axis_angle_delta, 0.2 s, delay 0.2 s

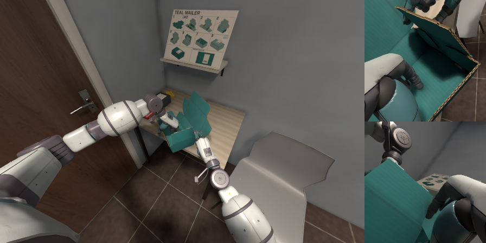R 658 83 860, 78 46 -43, 32 29 90, 32, tips 21 22 153, 21 94 154, 9 54 93. L 666 264 816, -9 21 -97, -42 88 23, 67, tips 21 2 153, 21 -117 155, 9 -54 93. Base. Head 18 44. Camera 203 25 1425, 69 22 -69, 30 -95 0

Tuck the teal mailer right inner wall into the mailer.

right position: 0.1 0.8 0.0; rotation: -0.76 0.25 0.60 12.1; gripper: 3.2; thumb: 0.0 0.0 0.0; index: 0.0 -0.2 0.0; middle: 0.0 0.0 0.0
left position: 0.0 0.0 -0.3; rotation: 0.91 0.41 0.07 0.5; gripper: 6.9; thumb: 0.0 -0.1 0.0; index: 0.0 -0.4 -0.1; middle: 0.0 0.0 0.0
base: 0.0 0.0 0.0
